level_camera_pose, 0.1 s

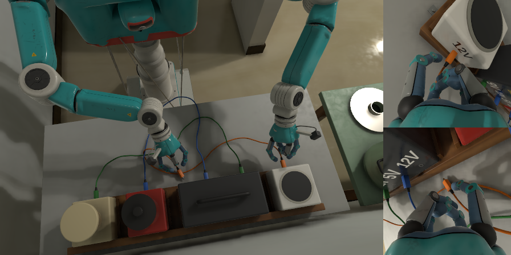R -45 798 146, 32 75 -58, -36 66 66, 0, tips 0 16 97, 20 0 123, 0 -16 72, -20 0 123. L 297 772 172, 13 75 -65, 14 -66 -74, 0, tips 0 -16 97, 21 0 123, 0 16 72, -21 0 123. Base. Camera 840, 0 94 33, 100 -1 0
R489700287532575442464566566000t500500500i500500500m500500500r500500500 L574693293513575435514434426000t500500500i500500500m500500500r500500500 B500500500

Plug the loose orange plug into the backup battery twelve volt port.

R489700286533575443462566565000t500507488m500499508 Lt500493488m500501507
